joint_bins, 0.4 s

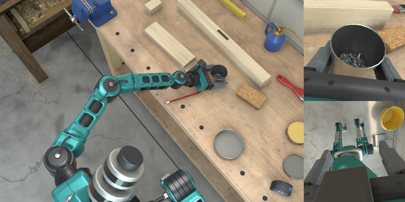R joints 134 34 -87 117 -45 97 -93, 269 -92 324, 0 0 -100, 0 -100 0, 94. L joints 81 31 -110 54 -1 -2 -79, 751 215 45, 86 -32 -41, -35 -94 1, 74. Torso joints 211. Camera 172 -197 1364, 20 35 -92, 79 -61 -6

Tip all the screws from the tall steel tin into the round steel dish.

128 128 128 128 128 128 128 255 156 133 103 149 131 127 130 177 128
